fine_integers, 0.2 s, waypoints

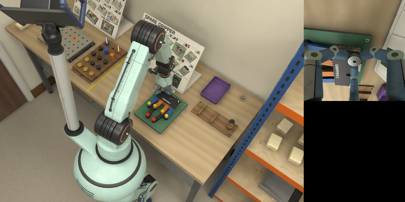R 410 76 42, 0 0 -100, 91 -42 0, 28, tips 0 -22 132, 19 11 132, -19 11 133. Base. Camera -339 -455 1322, 43 35 -83, 64 -77 0
40987,7574,4184,26469,16886,-57,2813,0,-2218,13230,1907,1096,13226,-1922,1076,13253,0,0,0

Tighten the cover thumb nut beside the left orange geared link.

40992,7627,4200,21550,22939,-65,2788,0,-2141,13225,1915,1105,13219,-1930,1085,13246,31,14,0
